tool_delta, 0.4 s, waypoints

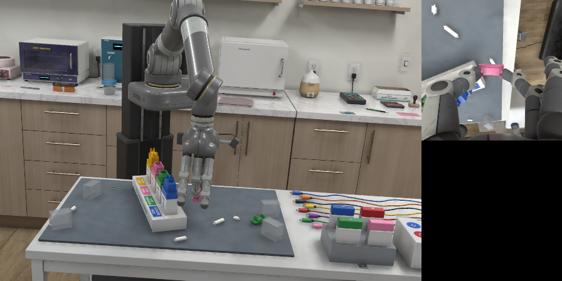R -1 528 1228, 0 100 -5, -11 -5 -99, 33, tips 0 -30 175, 30 100 174, 0 26 178, -30 102 173. Base. Camera 697, 2 30 95, 100 -6 0

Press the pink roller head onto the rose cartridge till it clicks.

R453437456501501486485t500514495i500496501m500478492r500494503 B500500500
